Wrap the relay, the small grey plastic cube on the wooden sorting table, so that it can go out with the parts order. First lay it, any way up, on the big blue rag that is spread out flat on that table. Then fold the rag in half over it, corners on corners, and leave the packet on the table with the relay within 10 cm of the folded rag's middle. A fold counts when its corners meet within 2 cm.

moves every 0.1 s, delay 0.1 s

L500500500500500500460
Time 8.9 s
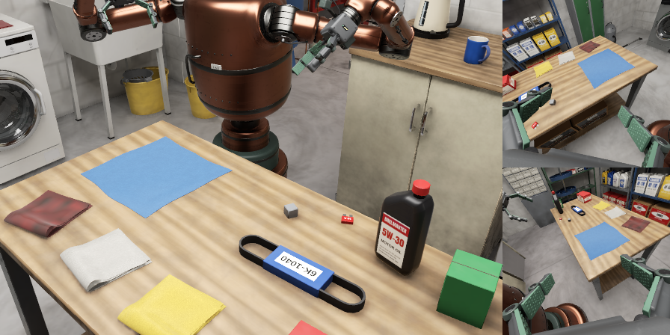C532 R403614647539560430413498451138e341638740 L532622570432561459483541590138e620630655

L499504495501495501460e499502499
Re500500500 L496510487503488502460e498508495
L494515480504482504460e498508495
L493516476504480504460
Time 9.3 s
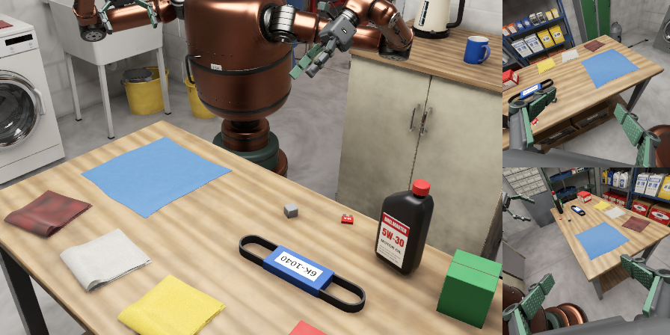C532 R403615647539560430413498451138e341638740 L531624567435561455474538589121e619631654

L493517476505479504460e499496493
L493516477505479504462e498498489
L493516476505479504500e497496486
L493517475504479504500
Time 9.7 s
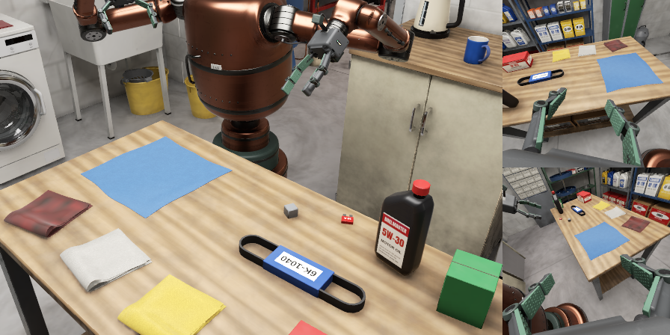C532 R403614647539560430413498451138e341638740 L528630558445561443450531581085e619631651

L493517475505479504500
L493516476505479504500e495484480
L494516476505479504500e491493473
L494517476504479504500e489494471
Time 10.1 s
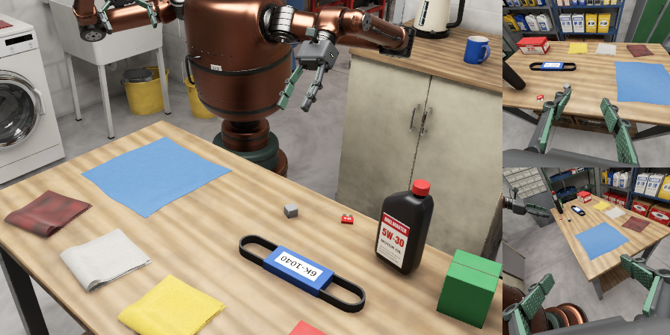C532 R403614647539560430413498451138e341638740 L526636549459562434429523566070e617626645

L493517475505479504500e488486470
L493518476505479504500
L493517475505479504500
L493516476505479504500
